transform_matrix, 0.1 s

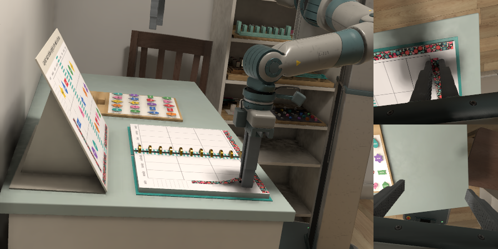R 625 -17 231, 0 0 -100, 0 -100 0, 128. L 254 860 26, 0 0 -100, -25 97 0, 15. Base. Camera 300 2033 478, 8 -96 -28, -99 -12 11
right matrix: 1.000 -0.001 -0.002 0.625 -0.001 -1.000 -0.002 -0.017 -0.002 0.002 -1.000 0.231; gripper: 0.128
left matrix: -0.968 -0.250 0.001 0.254 -0.250 0.968 0.001 0.860 -0.002 0.000 -1.000 0.026; gripper: 0.015
base: 0.000 0.000 0.000

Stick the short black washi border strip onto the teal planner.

right matrix: 1.000 -0.001 -0.001 0.624 -0.001 -1.000 -0.001 -0.016 -0.001 0.001 -1.000 0.232
left matrix: -0.968 -0.250 0.001 0.255 -0.250 0.968 0.001 0.860 -0.001 0.000 -1.000 0.027; gripper: 0.030
